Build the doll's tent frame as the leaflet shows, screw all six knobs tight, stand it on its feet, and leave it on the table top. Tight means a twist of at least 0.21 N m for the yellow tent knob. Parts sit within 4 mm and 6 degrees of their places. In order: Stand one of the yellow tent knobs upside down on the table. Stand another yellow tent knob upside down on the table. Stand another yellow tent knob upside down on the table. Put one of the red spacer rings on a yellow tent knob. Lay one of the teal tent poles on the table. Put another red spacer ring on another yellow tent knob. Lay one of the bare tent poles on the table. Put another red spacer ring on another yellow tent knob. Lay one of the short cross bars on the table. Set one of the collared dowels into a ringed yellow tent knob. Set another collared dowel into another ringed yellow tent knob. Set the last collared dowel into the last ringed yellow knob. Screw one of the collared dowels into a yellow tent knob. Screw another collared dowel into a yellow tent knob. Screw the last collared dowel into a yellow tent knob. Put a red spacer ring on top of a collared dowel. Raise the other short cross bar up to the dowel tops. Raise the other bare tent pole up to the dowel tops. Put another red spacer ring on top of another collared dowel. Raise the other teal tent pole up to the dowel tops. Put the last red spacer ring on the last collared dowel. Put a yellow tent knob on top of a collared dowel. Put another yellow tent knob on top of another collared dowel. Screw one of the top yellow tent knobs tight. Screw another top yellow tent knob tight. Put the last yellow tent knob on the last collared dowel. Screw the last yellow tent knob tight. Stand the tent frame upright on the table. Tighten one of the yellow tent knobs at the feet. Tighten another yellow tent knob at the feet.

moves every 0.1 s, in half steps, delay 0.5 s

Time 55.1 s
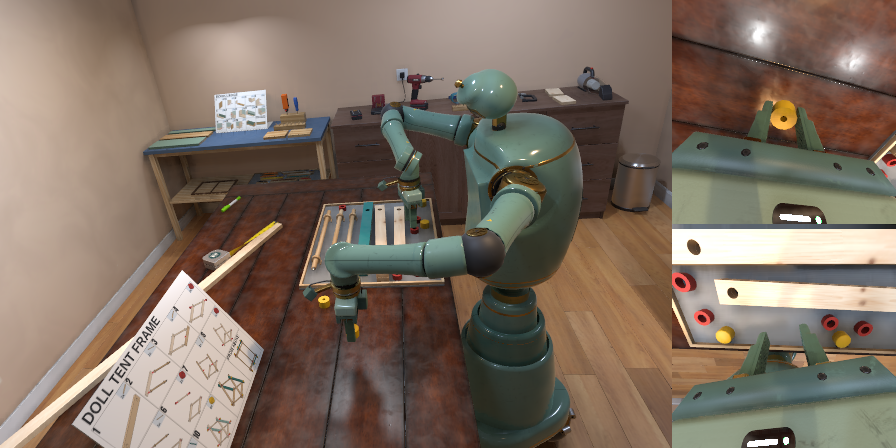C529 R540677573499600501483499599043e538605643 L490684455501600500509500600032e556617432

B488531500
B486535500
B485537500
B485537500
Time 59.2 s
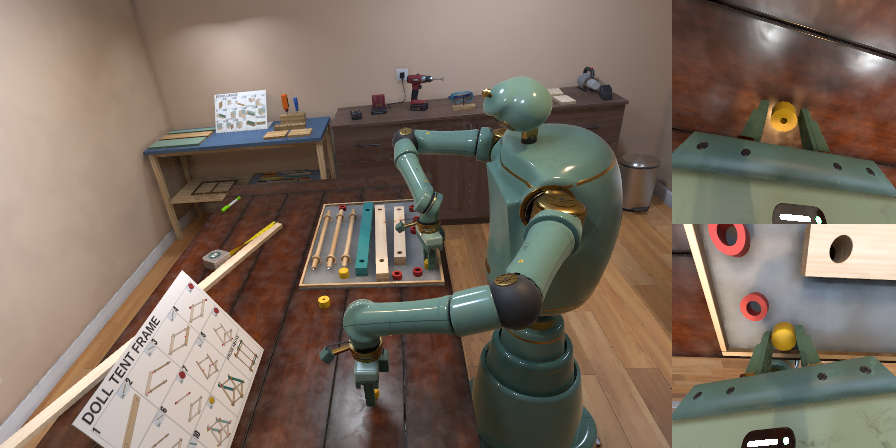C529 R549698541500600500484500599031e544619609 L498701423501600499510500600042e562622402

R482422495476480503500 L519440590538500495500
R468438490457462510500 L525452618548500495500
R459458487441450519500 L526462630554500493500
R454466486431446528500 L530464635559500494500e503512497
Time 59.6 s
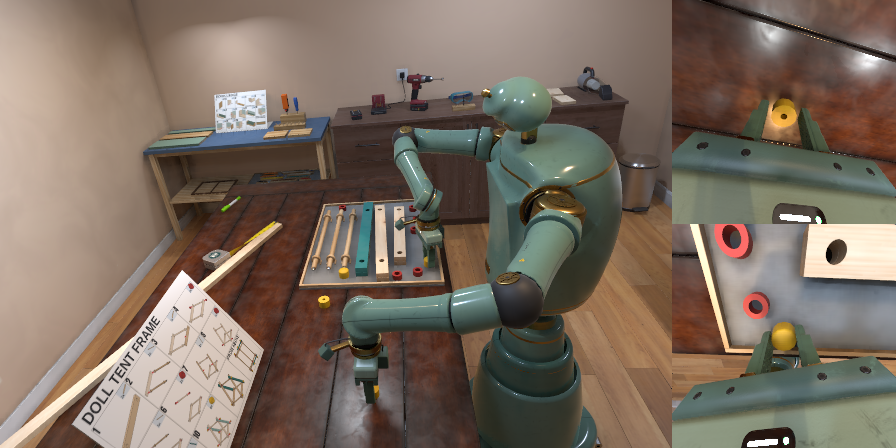C529 R549694541499600500484500599031e544617609 L498696423501600500509500600044e563622402

R453466486429446535500 L530462635560500493500e500512500
R453462486430450540500 L529462633560500493500
R453460488430454547500 L529462631560500493500
R452462491432462552500 L528462627559498494500
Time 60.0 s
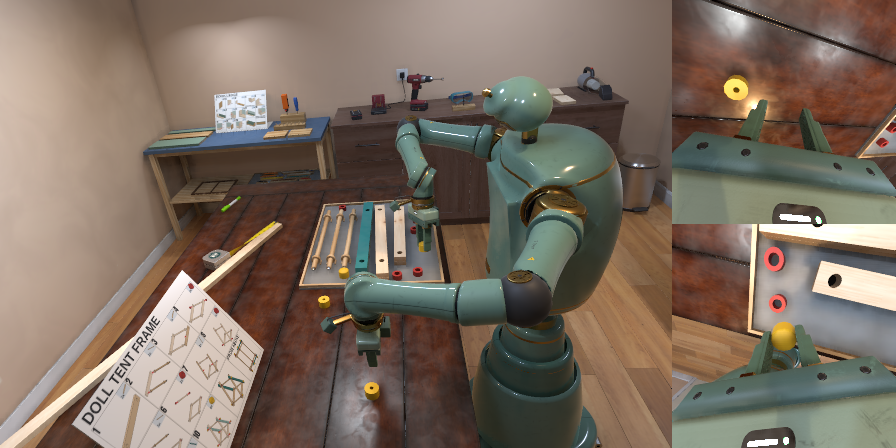C529 R544680539497597476463521591031e549612621 L502685442504596527509473596046e565620400

R450460493435470556500 L526460623557498494500
R453460495436478560500 L526458623557500494500
R455460496436482560500 L526458622557500494500e475542522
R460466499444490553500 L525460620559498494500e474552526
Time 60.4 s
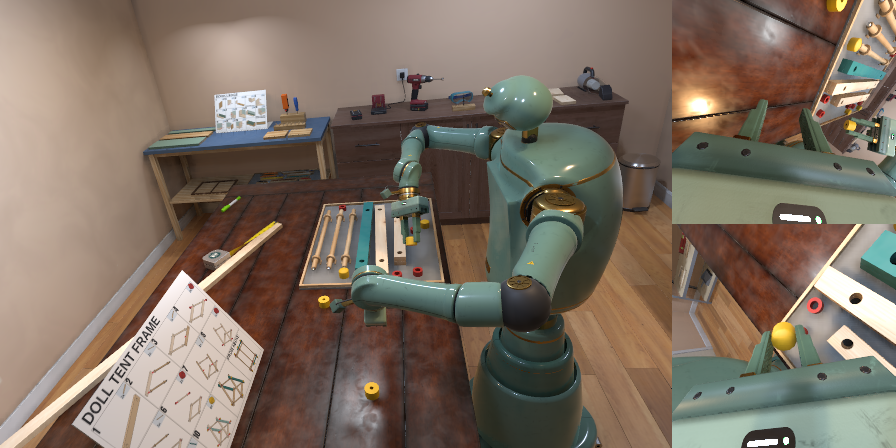C529 R535672536494572431426543552031e562626640 L508677471508576564507436576046e565623400

R467474501454496544500 L525460620559498494500
R482484501470500527500 L524462606553498496500
R494494502 L520470579540498495500
L513482546526498497500
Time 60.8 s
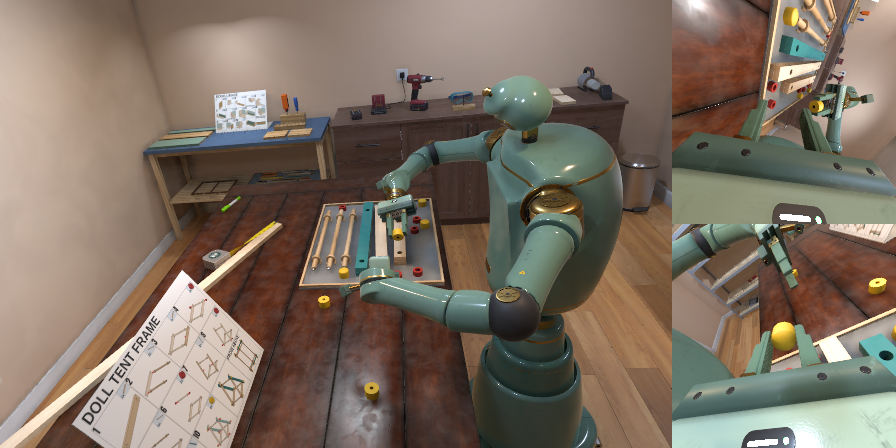C529 R525664534491530405404522516031e572645645 L513669497510545589504411545046e562630402

L505492519
R501500498
hold
hold
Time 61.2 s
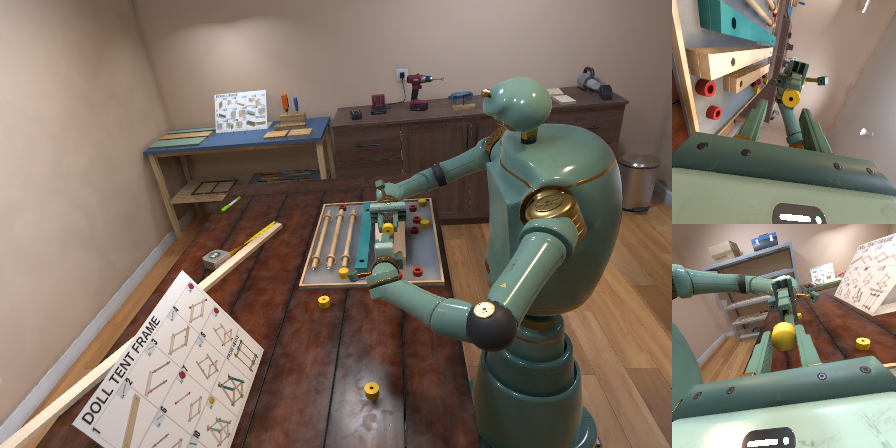C529 R519659535490500400400500510031e577665639 L518660522511506599500400506046e555645411

hold
hold
L502500522
L506500542
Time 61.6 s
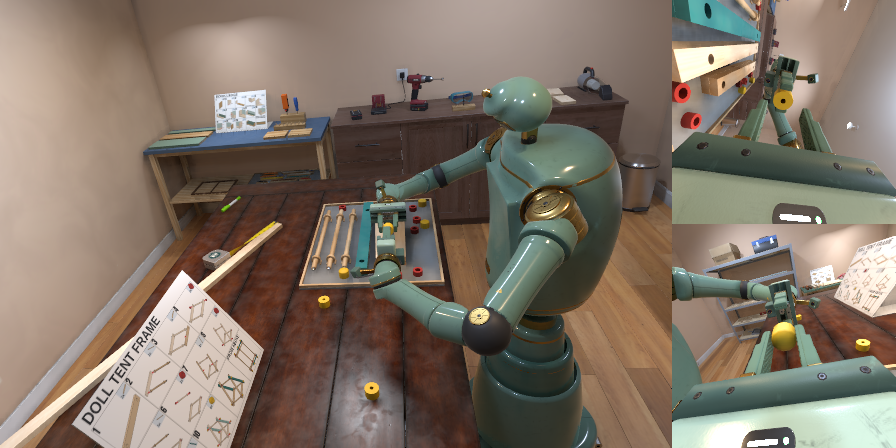C529 R519659534490500400400500510031e577665638 L519659525510501599499400501046e555648413

L505500546498500501500
L505498538
L505498534
L505500532
L503500518
hold
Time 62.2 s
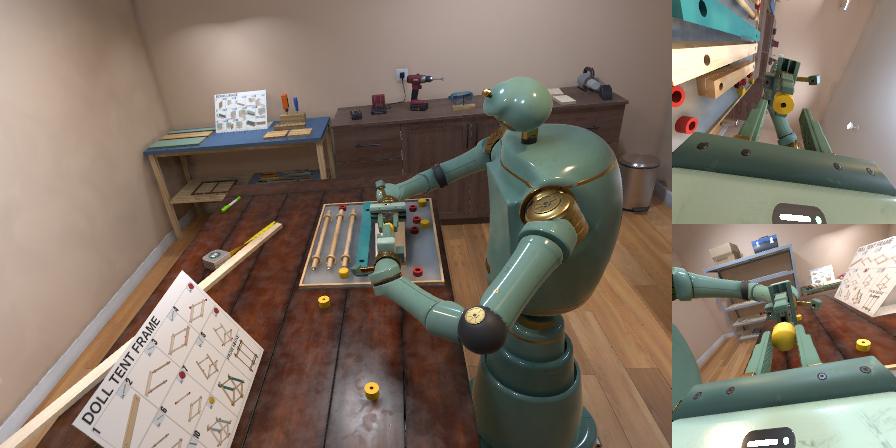C529 R519659534490500400400500510031e577665638 L519660529510500599499400501046e553649415

hold
hold
L501498502500500500460
L501498502500500500460
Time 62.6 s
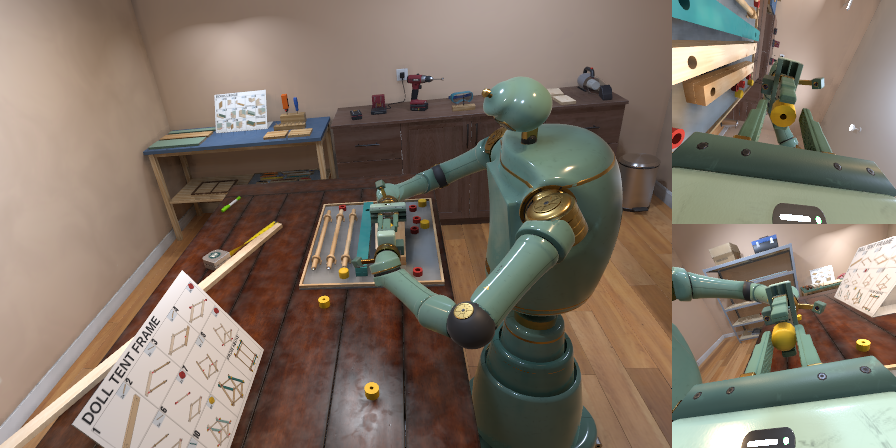C529 R519659534490500400400500510031e577665638 L520660537510501599500400501046e549650420

L500500500500500500460
hold
R502500499500500500515
hold
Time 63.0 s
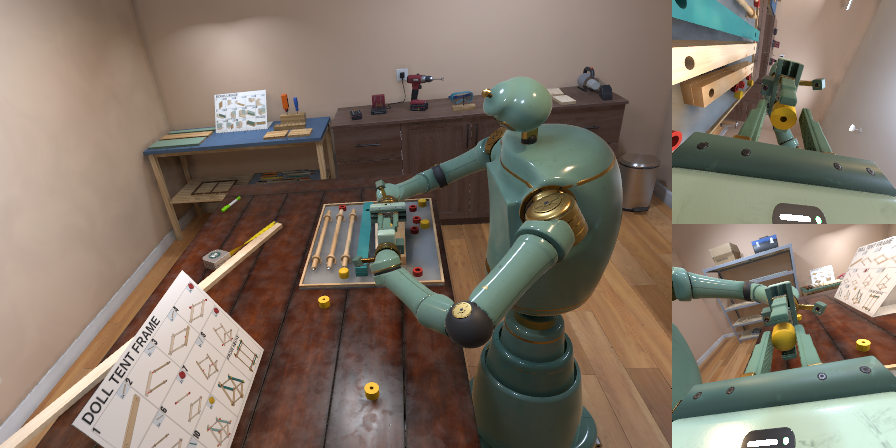C529 R519659534490500400400500510031e577665638 L520660538510501599500400501046e549650421

L502498499
hold
hold
hold
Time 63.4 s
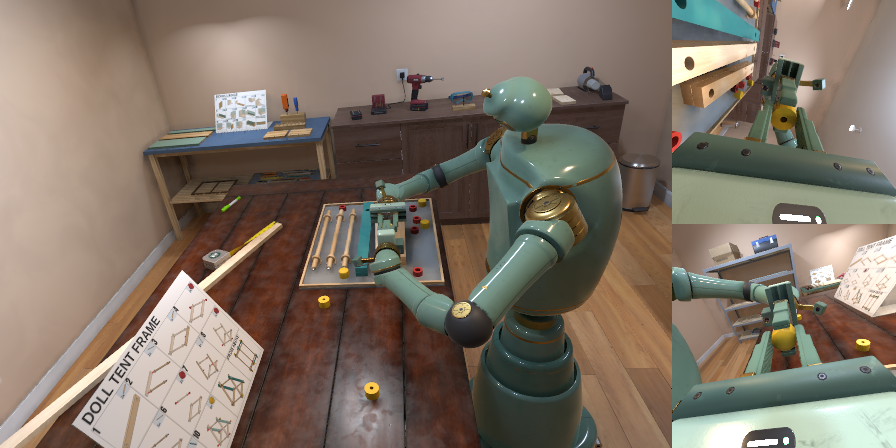C529 R519659534490500400400500510031e577665638 L520660538510501599500400501031e549650421

R502498514 L501502473498500501500
R504498528 L504506447492500500500
R505500532 L521524440462500505500
R506500527 L539542445429502507500e503376458
R503498520 L546552443413502508500e499368475
